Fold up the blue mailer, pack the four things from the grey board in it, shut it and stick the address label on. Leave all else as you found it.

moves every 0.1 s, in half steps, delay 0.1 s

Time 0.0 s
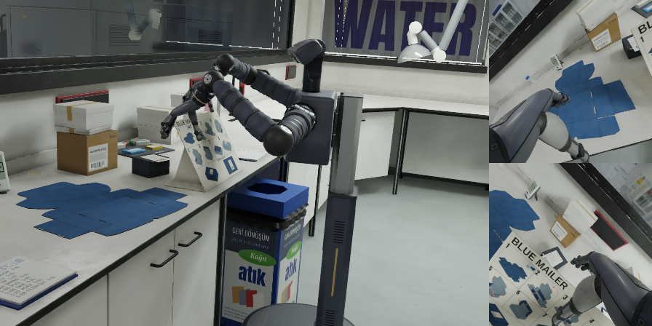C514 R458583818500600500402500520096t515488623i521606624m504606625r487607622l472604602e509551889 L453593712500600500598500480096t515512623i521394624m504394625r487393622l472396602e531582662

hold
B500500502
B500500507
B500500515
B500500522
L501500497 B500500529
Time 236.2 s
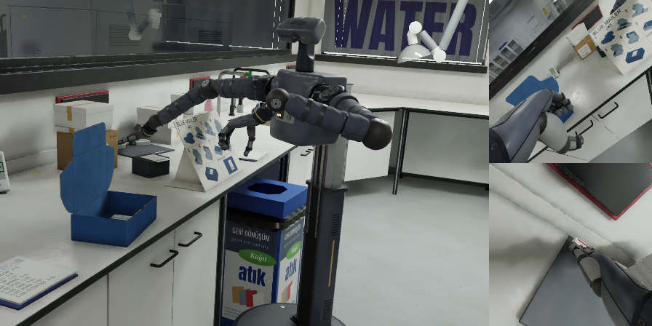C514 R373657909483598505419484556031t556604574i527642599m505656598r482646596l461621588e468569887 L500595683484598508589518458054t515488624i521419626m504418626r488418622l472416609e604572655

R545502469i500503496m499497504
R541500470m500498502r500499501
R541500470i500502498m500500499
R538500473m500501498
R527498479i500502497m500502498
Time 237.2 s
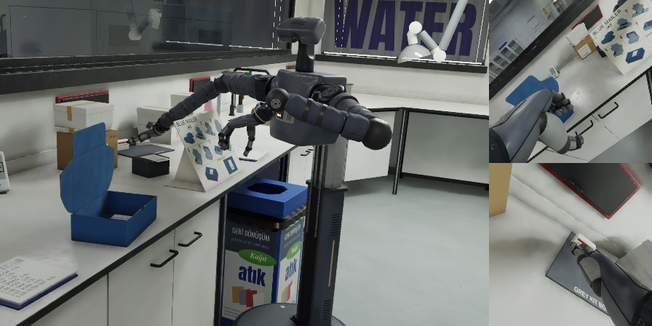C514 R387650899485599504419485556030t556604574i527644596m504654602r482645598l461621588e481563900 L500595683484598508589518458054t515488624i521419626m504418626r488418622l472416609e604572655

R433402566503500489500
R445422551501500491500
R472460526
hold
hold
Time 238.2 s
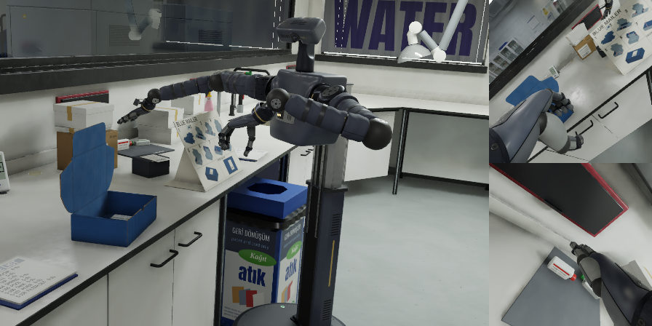C514 R374629912493600505418491556030t556604574i527644596m504654602r482645598l461621588e476562895 L500595683484598508589518458054t515488624i521419626m504418626r488418622l472416609e604572655

hold
hold
Rt502499501i500499502l499503497
Rt517483510i498491510m500494506r501498502
Rt522456528i496478519m500480515r502491509l501499501
Rt503428542i495471522m500465520r503479517l505495506
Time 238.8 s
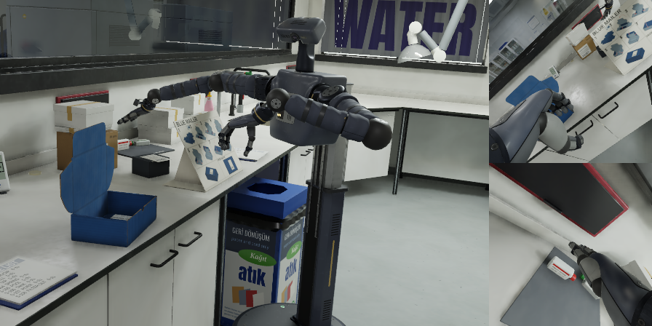C514 R374629913493600505418491556032t561600577i526641600m504652604r482644598l460623585e476562895 L500595683484598508589518458054t515488624i521419626m504418626r488418622l472416609e604572655

Rt461412540i497473516m500465515r504472518l509487513
Rt441426522i498482509m500477508r503478513l509486513
Rt453458505m500487502r502483507l506490508
Rt477480497l503495504
Rt492493498m500497500l501497502
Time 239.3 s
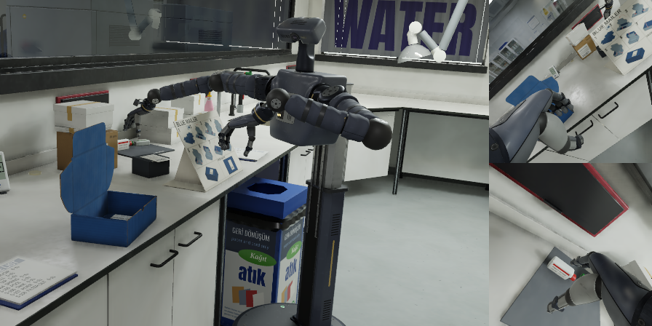C514 R374629913493600505418491556096t523495625i521603625m504609625r487612620l470608600e476562895 L500595683484598508589518458054t515488624i521419626m504418626r488418622l472416609e604572655

hold
Rl501499501
Re495490497 Le502500499
hold
Re494488495 Le502500499
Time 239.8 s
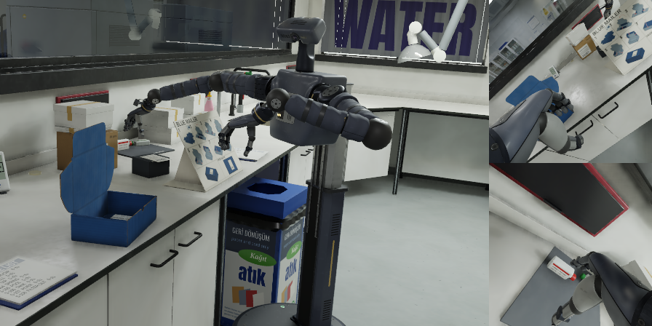C514 R374630913493600505418491556096t515488623i521603625m504606625r487607622l471605602e475561895 L500595683484598508589518458054t515488624i521419626m504418626r488418622l472416609e604572655

hold
hold
hold
hold
R475512514511502515500t500505501i500495500m500494500r500494500l500496502
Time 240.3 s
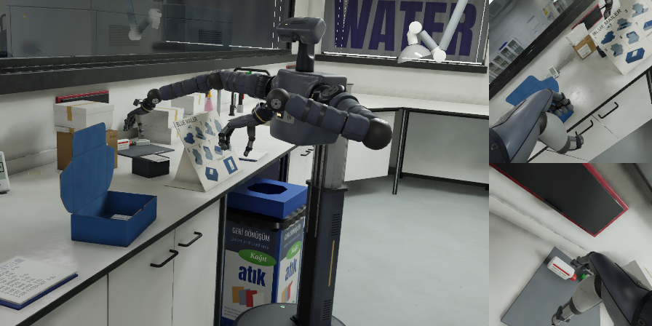C514 R374629913493600505418491556096t515488623i521603625m504606625r487607622l472605602e475559894 L500595683484598508589518458054t515488624i521419626m504418626r488418622l472416609e604572655

R452524526522502531500t500511501i500489500m500488500r500488500l501491505
R443532526526502536500t500512501m500488500r500488500e466532465 Le500498500
R446534521524500534500t500512500i500494498m500488500r500488500l500494503
R465540515513498521500t499505500m500495500r500495500l500493503
R482542508t499505500i500496500m500495500r500495500l500497501
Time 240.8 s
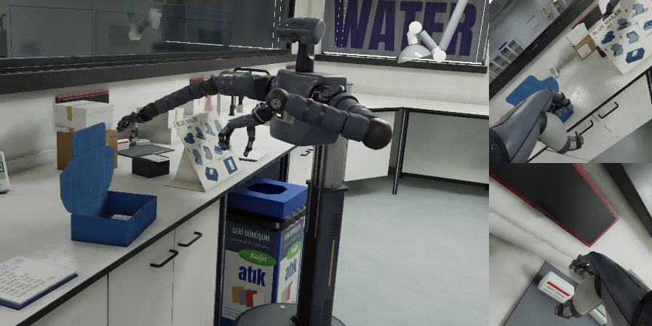C514 R361636919468592523425461553073t515503624i521591625m504591625r487591622l472595607e468565887 L500595683484598508589518458054t515488624i521419626m504418626r488418622l472416609e604571655

R491540505t500506500i500496500m500499500l500496501
R496536501t500502500i500498500m500498500
R499534503t501507500i500495500m500497500
R498528501t500503500i500495500m500496500r500496500l500500499
R499516498t500504500i500494500m500495500r500495500l500500499
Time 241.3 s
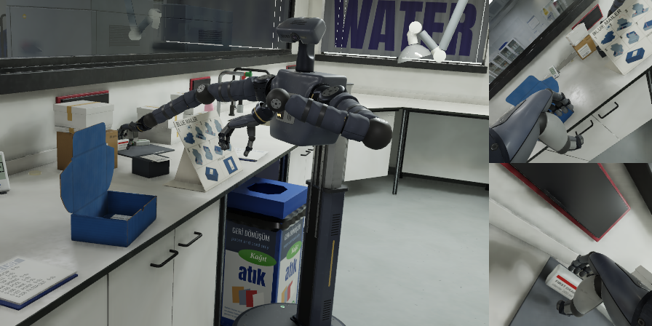C514 R359647921467592523425460552061t515510625i521585625m504587625r487588622l473586610e462575879 L500595683484598508589518458054t515488624i521419626m504418626r488418622l472416609e604571655

Rt500504500i500495500m500495500r500495500l499500499
Ri500495500m500495500r500495500l499504499
R500500500t500504500i500495500m500495500r500495500l499507498
Rt500504500i500495500m500495500r500495500
Rt500504500i500495500m500495500r500495500
